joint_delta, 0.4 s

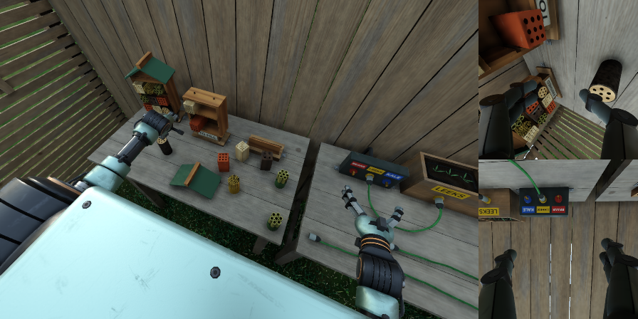R joints -30 4 128 -13 -25 -77, 478 -265 240, 96 -8 -28, 6 100 -7, 126, tips 0 -75 146, 12 74 147, -12 74 147. L joints 2 42 89 14 -58 5, 553 575 159, 54 41 -73, -83 16 -53, 65, tips 0 42 145, 12 -41 147, -12 -41 146. Torso joints 874. Base. Camera 117 30 784, 52 22 -83, 40 -92 0

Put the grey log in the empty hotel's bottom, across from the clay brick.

Rt500500500i500500500m500500500 L526488496491308249501t500500500i500500500m500500500 B500500500
